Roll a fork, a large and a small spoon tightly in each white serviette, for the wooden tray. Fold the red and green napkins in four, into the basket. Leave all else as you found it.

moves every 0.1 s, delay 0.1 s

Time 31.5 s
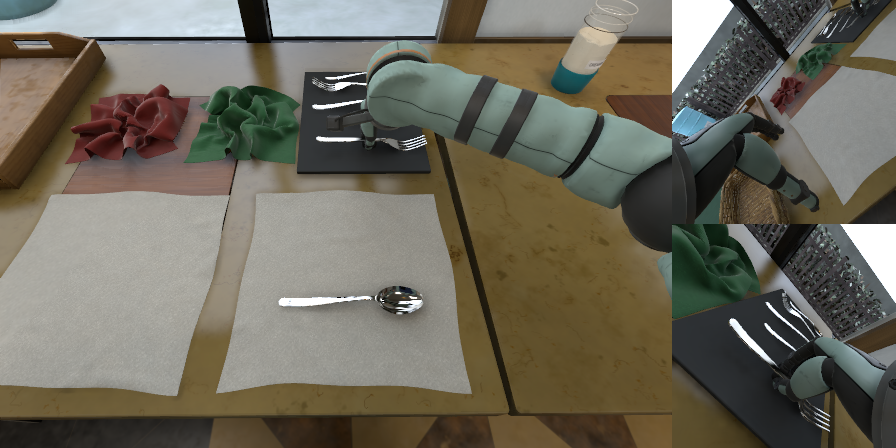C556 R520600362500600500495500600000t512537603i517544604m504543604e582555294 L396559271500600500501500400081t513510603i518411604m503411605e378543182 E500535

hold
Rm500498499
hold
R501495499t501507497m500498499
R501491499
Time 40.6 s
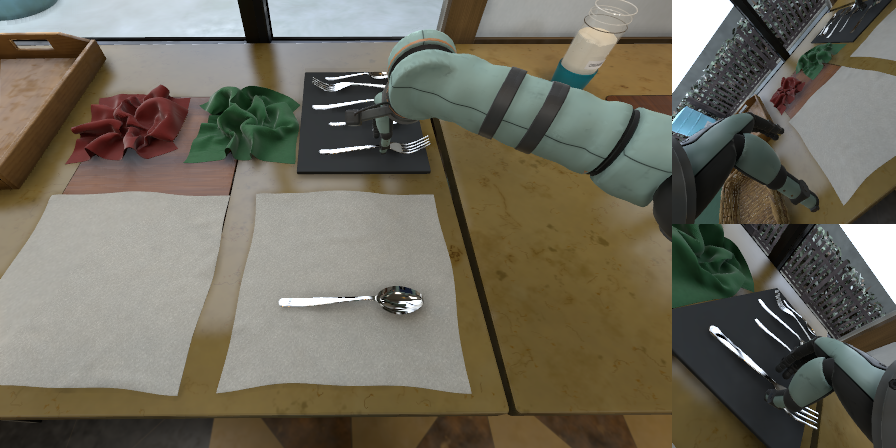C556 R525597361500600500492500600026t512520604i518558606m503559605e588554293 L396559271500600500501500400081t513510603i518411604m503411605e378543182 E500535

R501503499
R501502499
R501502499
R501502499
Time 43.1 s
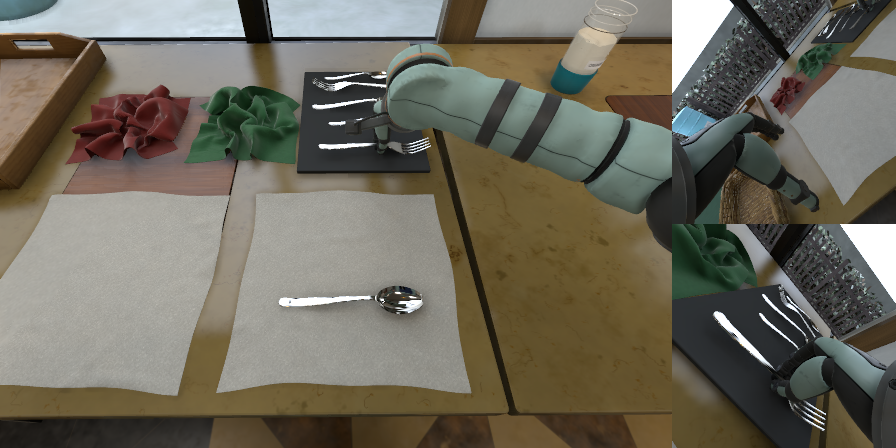C556 R525600361500600500492500600000t513533604i518543605m503544605e587555293 L396559271500600500501500400081t513510603i518411604m503411605e378543182 E500535

Rt500504499
Rm500499500
R501497499
R501494499i500496499
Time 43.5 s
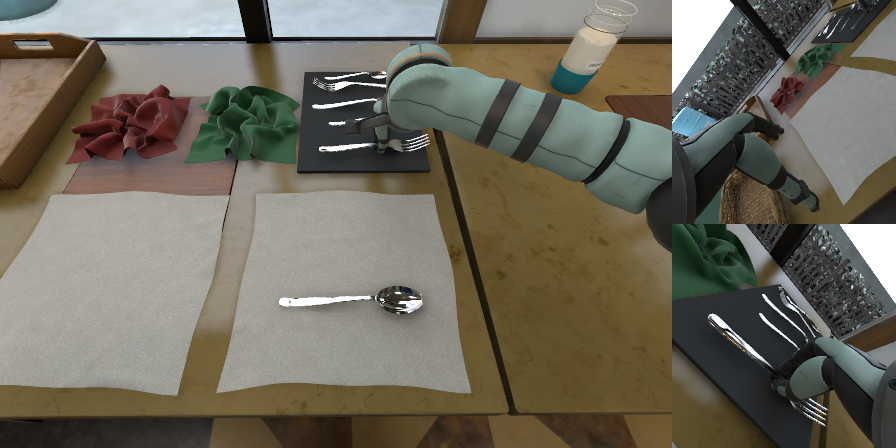C556 R525600361500600500492500600000t513534604i518542605m503543605e588555293 L396559271500600500501500400081t513510603i518411604m503411605e378543182 E500535

R500491499t501505499m500499500
R500490499
R501490499m500498499
R501490499t501506498i499495498
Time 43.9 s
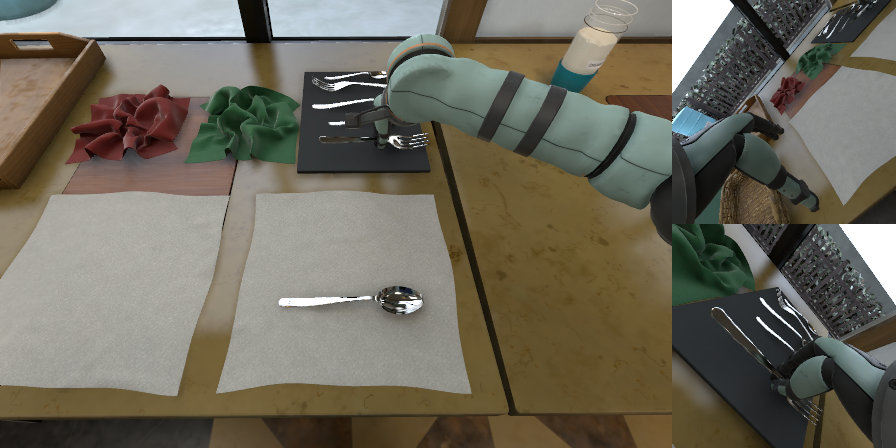C556 R525597361500600501492499600000t513534604i518542605m503542605e588553293 L396559271500600500501500400081t513510603i518411604m503411605e378543182 E500535

R501490499
R501490499
R501492499
hold
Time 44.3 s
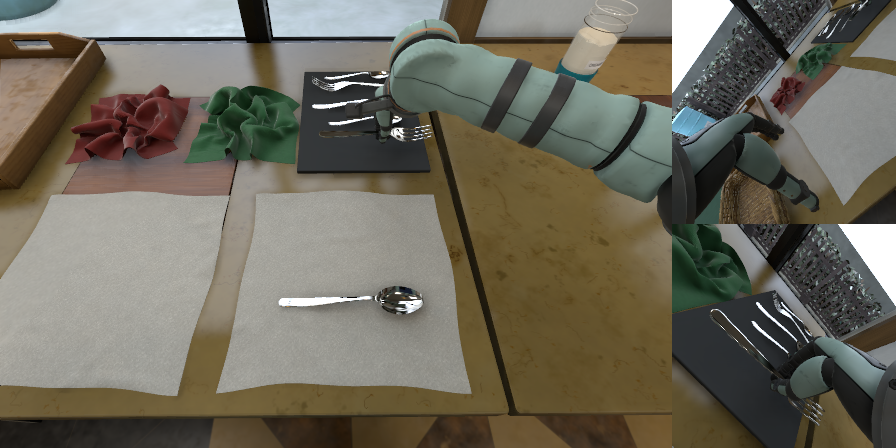C556 R525593361500600501492499600000t513534604i518542605m503542604e588552293 L396559271500600500501500400081t513510603i518411604m503411605e378543182 E500535

hold
hold
R500495497m500499500
R499492496
R499491495
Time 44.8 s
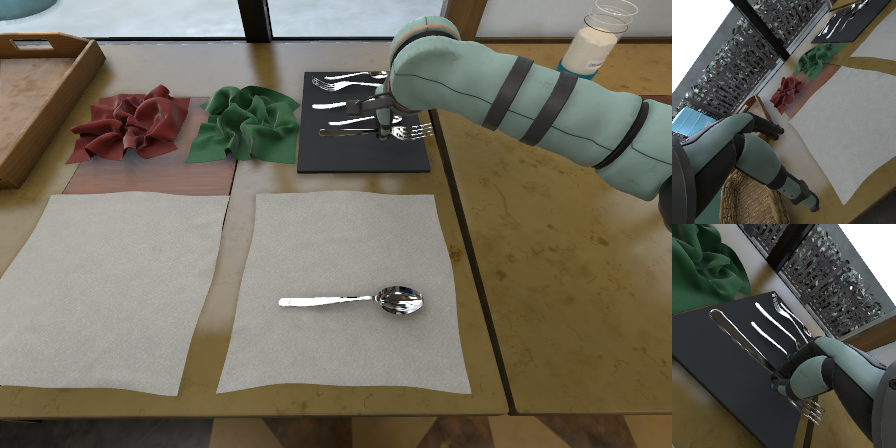C556 R525592360500600501492499600000t513534604i518542605m503542604e588551293 L396559271500600500501500400081t513510603i518411604m503411605e378543182 E500535

R499491494
R499493491
R499495486
R499497484
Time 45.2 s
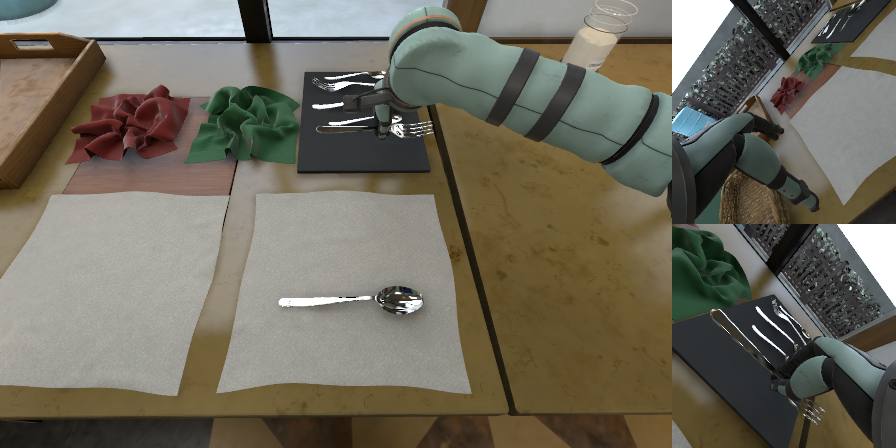C556 R524590357500600501492499600000t512534604i518542605m503542605e589550293 L396559271500600500501500400081t513510603i518411604m503411605e378543182 E500535

R498497484
R498497484
R498497483499500500500
R497498479498501499500
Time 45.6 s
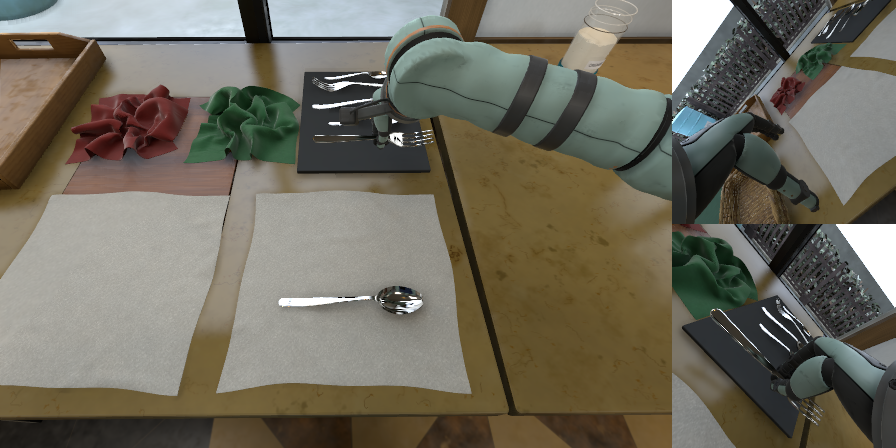C556 R523589351500600501492499600000t512534604i518542605m503542605e592549292 L396559271500600500501500400081t513510603i518411604m503411605e378543182 E500535

R496499475497502498500
R496499473497502498500
R496499473497502498500
R496500473497502498500
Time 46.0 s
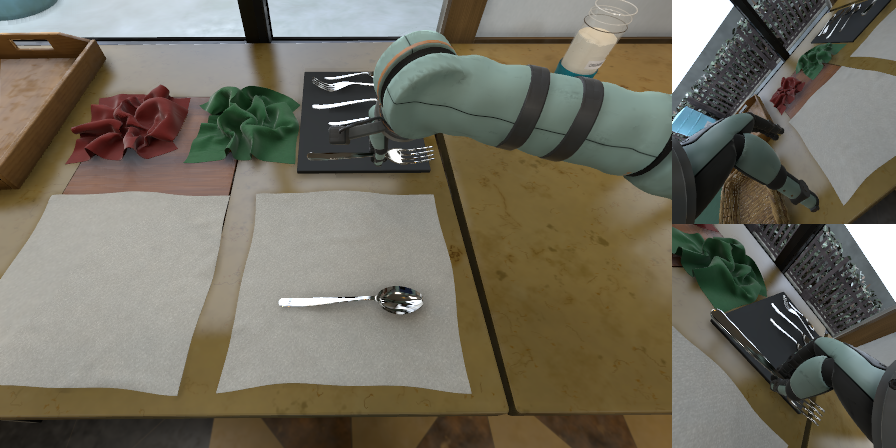C556 R521589340502600497495503600000t512534604i518542605m503542605e592547292 L396559271500600500501500400081t513510603i518411604m503411605e378543182 E500535

R495500472497502498500
R495499472496502498500
R496499473496502498500
R496499473497502498500
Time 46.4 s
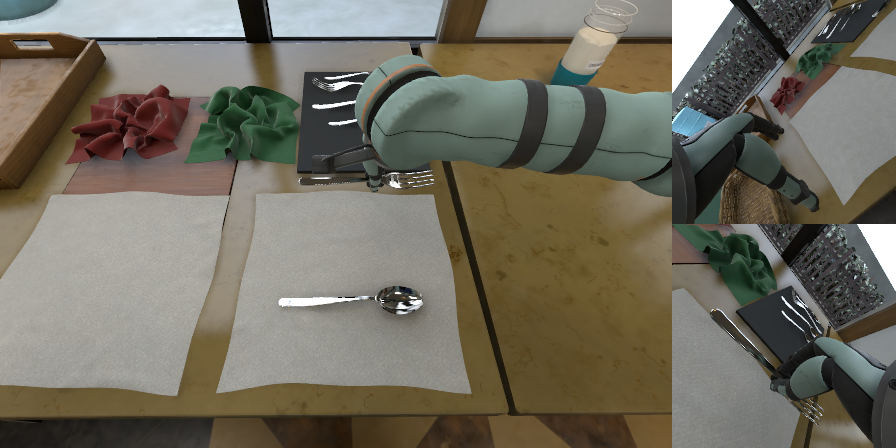C556 R519590328505600493498508600000t512534604i518542605m503542605e591544293 L396559271500600500501500400081t513510603i518411604m503411605e378543182 E500535

R496499473497502498500
R496499473497502498500
R496500473497502498500
R495499473496501498500
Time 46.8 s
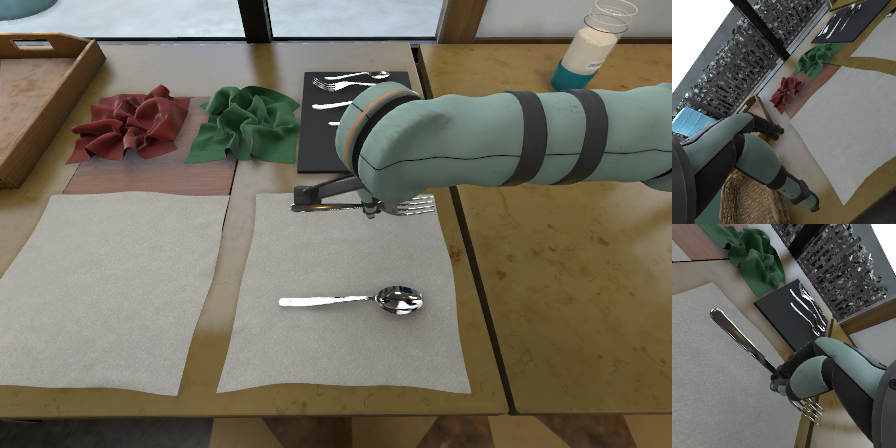C556 R517590316508599489502511599000t512534604i518542605m503542605e588539294 L396559271500600500501500400081t513510603i518411604m503411605e378543182 E500535

R495499473496501498500
R495499473497502498500
R496500473497502498500
R497500477
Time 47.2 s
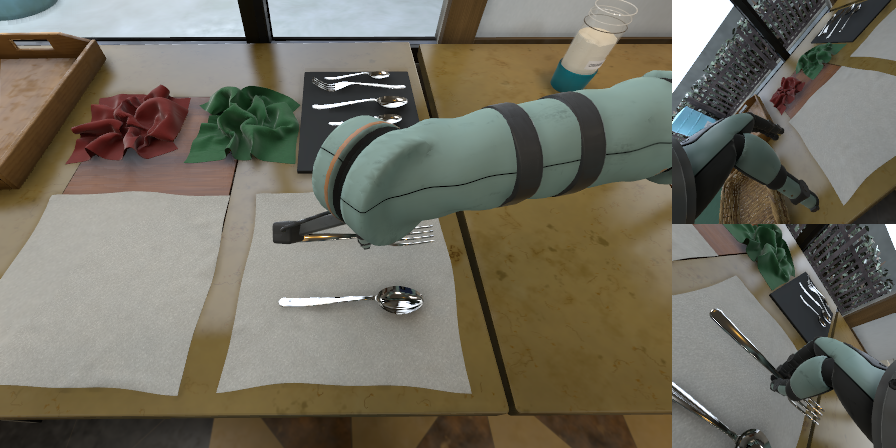C556 R515591304511598484504516599000t512534604i518542605m503542605e583534294 L396559271500600500501500400081t513510603i518411604m503411605e378543182 E500535

R499501482
R499502484
R499502484
R499502484
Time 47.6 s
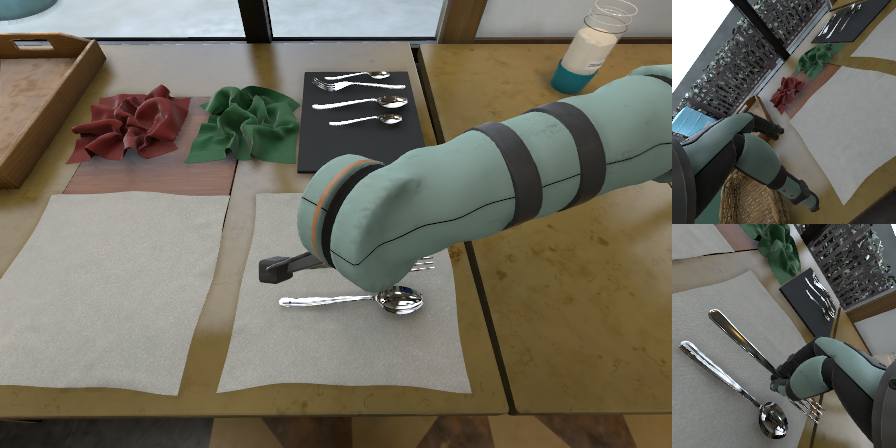C556 R514592296511598483505517598000t512534604i518542605m503542605e580531295 L396559271500600500501500400081t513510603i518411604m503411605e378543182 E500535

R499503485
R500503490
R500503495
R501504497
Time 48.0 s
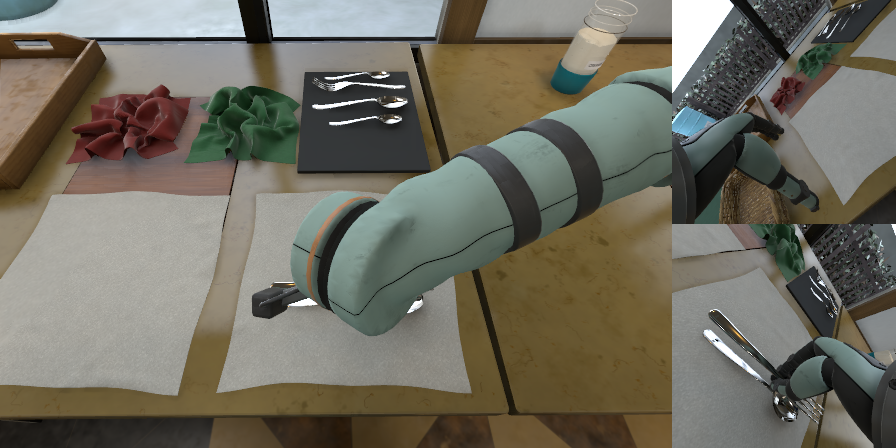C556 R514594291511598483505517598000t512534604i518542605m503542605e578531295 L396559271500600500501500400081t513510603i518411604m503411605e378543182 E500535

R501504497
R501504497
R501503497
R501501497
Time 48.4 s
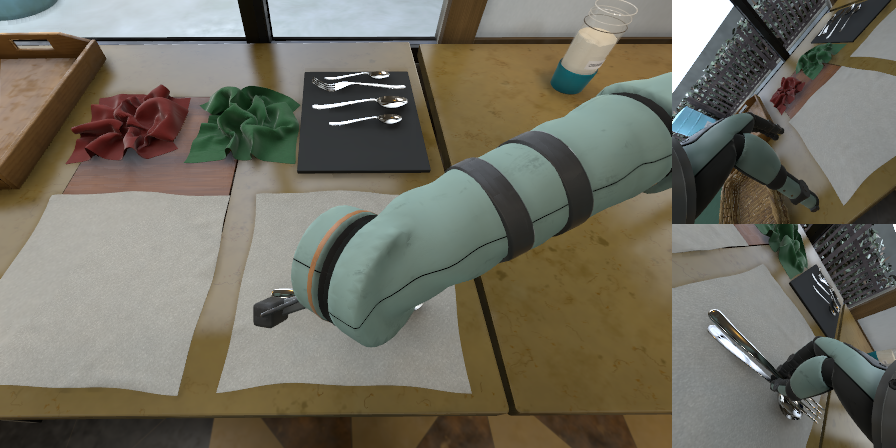C556 R514596290511598482505517598000t512534604i518542605m503542605e577533295 L396559271500600500501500400081t513510603i518411604m503411605e378543182 E500535

hold
hold
hold
R500499499500501499500
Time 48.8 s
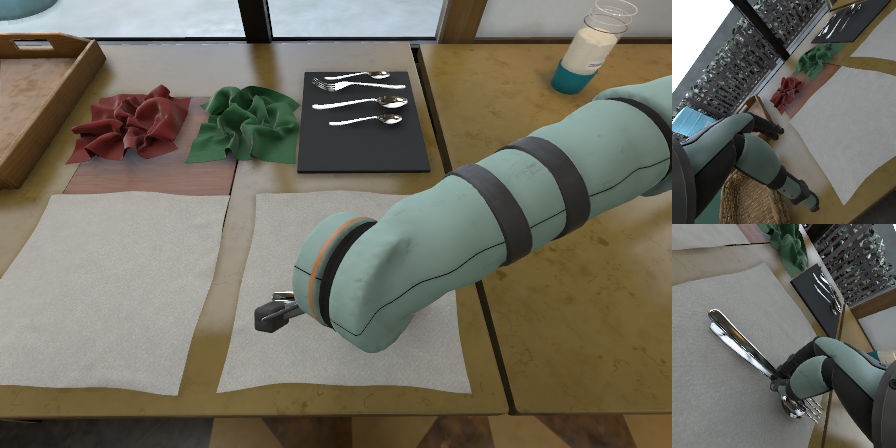C556 R514597290511598482505517598000t512534604i518542605m503542605e577533295 L396559271500600500501500400081t513510603i518411604m503411605e378543182 E500535

R500499499500503497500
R500499499500503496500e493499502
R500499500500502497500
hold
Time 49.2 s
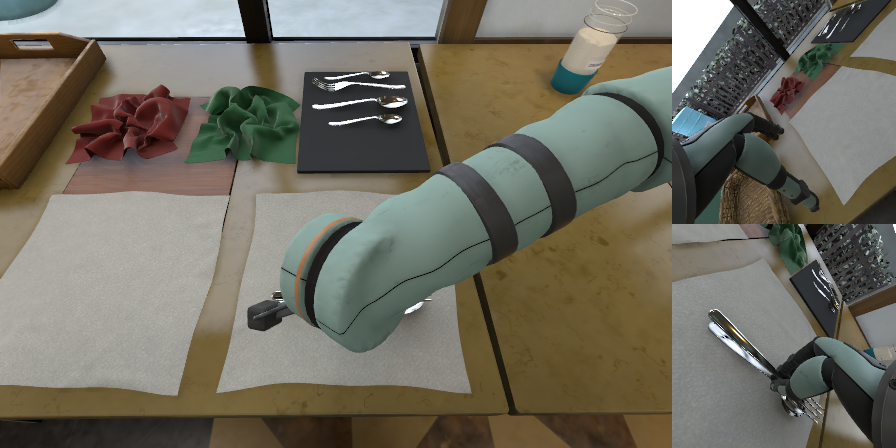C556 R514597290515597482509517598000t512534604i518542605m503542605e574532296 L396559271500600500501500400081t513510603i518411604m503411605e378543182 E500535

R501498499
hold
hold
Rt501504499i500496499
R501499499t500501500i500499500
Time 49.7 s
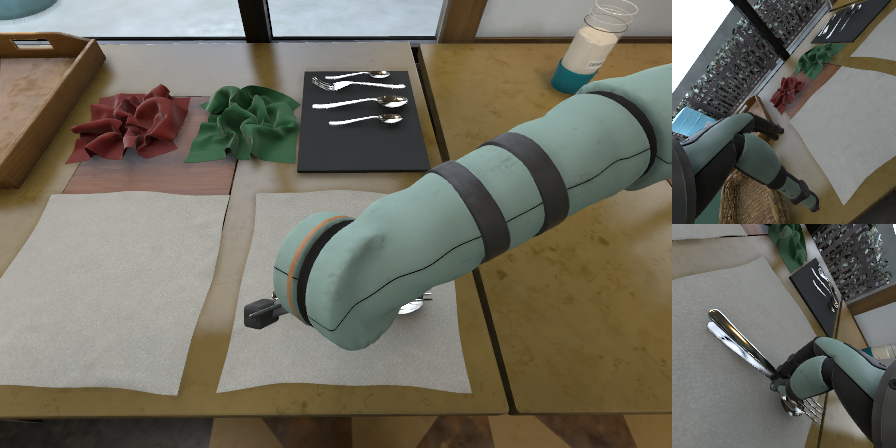C556 R514597290515597482509517598000t512534604i518542605m503542605e574531296 L396559271500600500501500400081t513510603i518411604m503411605e378543182 E500535

Rt500499500i500501500m500501500
Rt500499500i500502500m500502500
Rt500499500i500505501m500503500
Rt500499499i500505500m500503500
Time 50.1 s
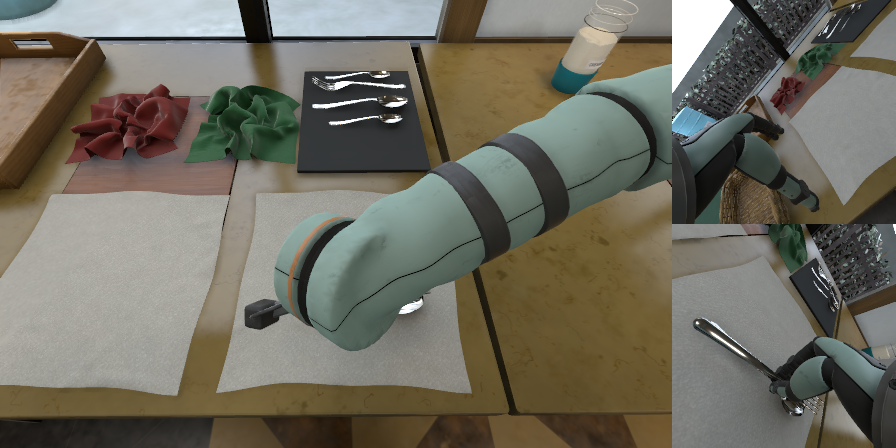C556 R514597290515597482509517598000t512531605i518542605m503543605e574531296 L396559271500600500501500400081t513510603i518411604m503411605e378543182 E500535

Rt501495499i500510500m500508500
Rt501487499i500517498m500512500
Rt501488500i500514499m500514500
Rt500493501
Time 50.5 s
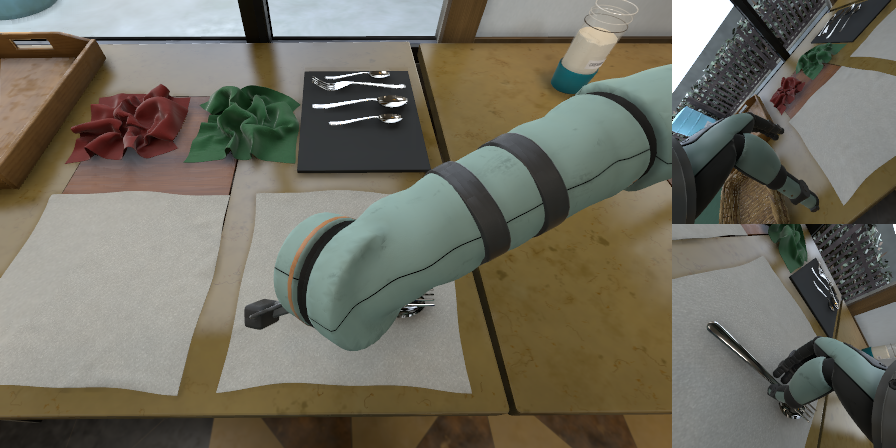C556 R514597290515597482509517598021t513522604i518555605m503555605e574531296 L396559271500600500501500400081t513510603i518411604m503411605e378543182 E500535

Rm500504501
hold
hold
hold
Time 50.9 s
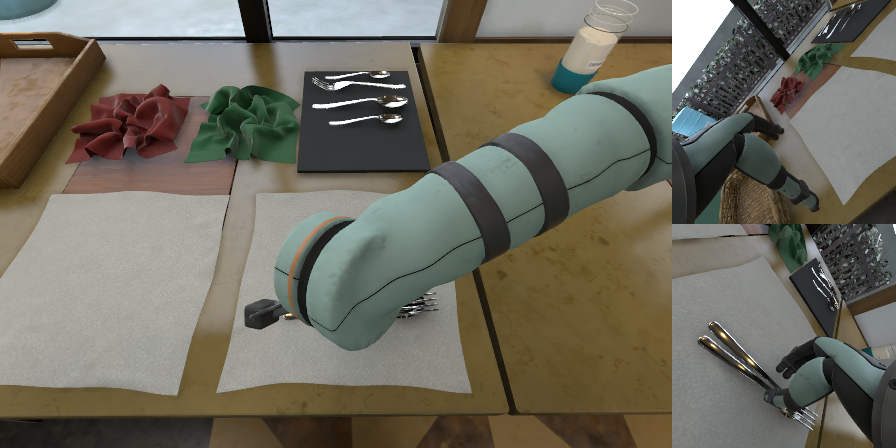C556 R514597290515597482509517598027t513520605i518559605m503559605e574531296 L396559271500600500501500400081t513510603i518411604m503411605e378543182 E500535

R501494499
R501489500
R501487501
R501487502
